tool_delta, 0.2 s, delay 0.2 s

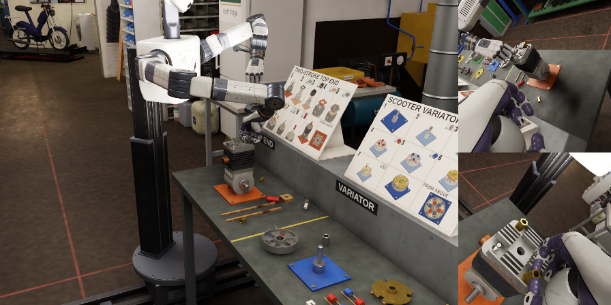R 79 574 1569, 0 100 0, -60 0 80, 0, tips 17 37 105, 21 60 108, 6 43 69, -10 40 62, -21 39 55. L 95 465 1956, 0 100 0, 22 0 97, 15, tips 17 -26 106, 17 -68 107, 7 -43 74, -10 -40 66, -22 -40 59. Base. Camera 787, 0 36 93, 100 1 0

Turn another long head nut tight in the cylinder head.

R501498500501500569500t503514492i500484490m500500496r500500496l500500497 L501499500500500500499t500500500i500500500m500500500r500500500l500500500 B500500500
